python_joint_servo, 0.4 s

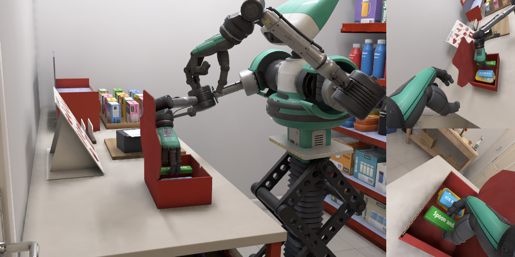R joints 71 19 -70 78 89 -67 -39, 494 65 941, 0 0 -100, -1 100 0, 33, tips 15 14 124, 24 62 126, 7 62 125, -10 43 56, -22 42 51. L joints 95 73 -53 89 109 -90 -23, 471 356 1245, 5 -6 -100, -70 71 -8, 50, tips 15 -14 124, 24 -79 125, 6 -80 125, -10 -40 66, -22 -39 60. Torso joints 295. Base. Camera 789 1403 1379, -25 -94 -22, -97 26 1
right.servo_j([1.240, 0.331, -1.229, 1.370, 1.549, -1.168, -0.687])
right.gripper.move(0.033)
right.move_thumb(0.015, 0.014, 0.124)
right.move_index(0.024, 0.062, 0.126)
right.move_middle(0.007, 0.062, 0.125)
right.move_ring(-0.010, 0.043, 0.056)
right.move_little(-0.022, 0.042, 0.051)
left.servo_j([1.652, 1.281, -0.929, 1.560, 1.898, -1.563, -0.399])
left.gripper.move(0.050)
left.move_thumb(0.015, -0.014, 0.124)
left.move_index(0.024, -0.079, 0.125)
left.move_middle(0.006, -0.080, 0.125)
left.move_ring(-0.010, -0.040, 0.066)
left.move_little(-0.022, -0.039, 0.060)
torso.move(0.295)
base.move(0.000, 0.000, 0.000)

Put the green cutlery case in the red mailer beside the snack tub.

right.servo_j([1.180, 0.321, -1.243, 1.326, 1.522, -1.112, -0.741])
right.gripper.move(0.018)
right.move_thumb(0.017, 0.035, 0.121)
right.move_index(0.023, 0.053, 0.123)
right.move_middle(0.006, 0.052, 0.121)
right.move_ring(-0.010, 0.042, 0.056)
right.move_little(-0.021, 0.041, 0.051)
left.servo_j([1.654, 1.279, -0.929, 1.559, 1.898, -1.564, -0.398])
left.gripper.move(0.049)
left.move_thumb(0.015, -0.015, 0.124)
left.move_middle(0.006, -0.079, 0.125)
